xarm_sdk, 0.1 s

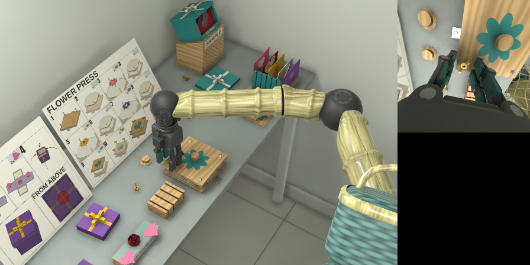R 833 -38 867, 0 -1 -100, -94 -34 0, 40. Base. Camera -182 441 2143, 60 -35 -72, -50 -87 0
arm.set_servo_cartesian([833.5, -37.7, 866.9, 179.9, -0.3, -70.4])
arm.set_gripper_position(301)
base.move(0.0, 0.0, 0.0)

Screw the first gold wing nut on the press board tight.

arm.set_servo_cartesian([833.5, -37.7, 866.6, 179.9, -0.3, -44.9])
